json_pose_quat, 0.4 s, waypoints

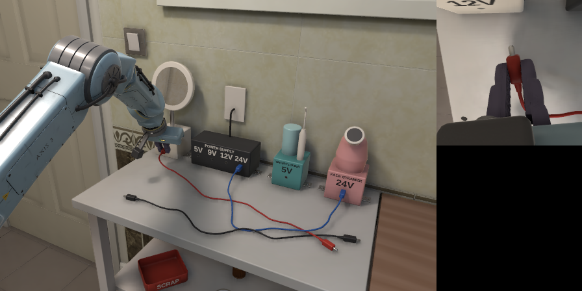R 775 137 66, 45 9 -89, 20 -98 0, 11. Base. Camera -15 -446 522, 81 41 -42, 45 -89 2
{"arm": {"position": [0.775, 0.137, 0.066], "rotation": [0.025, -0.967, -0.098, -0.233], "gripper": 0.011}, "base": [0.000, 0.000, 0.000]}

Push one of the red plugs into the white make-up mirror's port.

{"arm": {"position": [0.777, 0.138, 0.066], "rotation": [0.024, -0.968, -0.091, -0.233], "gripper": 0.000}}
